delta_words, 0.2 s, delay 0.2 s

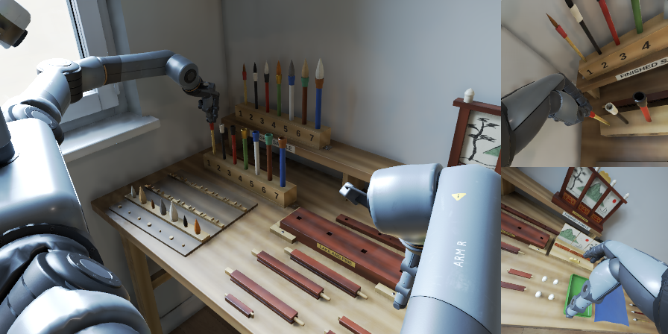R 238 449 434, 0 100 0, 87 0 50, 96, tips 17 -13 122, 29 106 123, 6 107 125, -18 107 121. L -152 524 1259, 1 100 3, -39 3 -92, 0, tips 16 -44 122, 24 -49 124, 6 -45 121, -13 -41 59. Base. Camera 711, -2 49 87, 100 5 0

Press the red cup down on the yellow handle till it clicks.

R right 1 away 4 tipaway 0t500500500 L left 1 up 8 near 3 tipnear 1 tipleft 1t501509501i501490500m500486503r500501507 B500500500
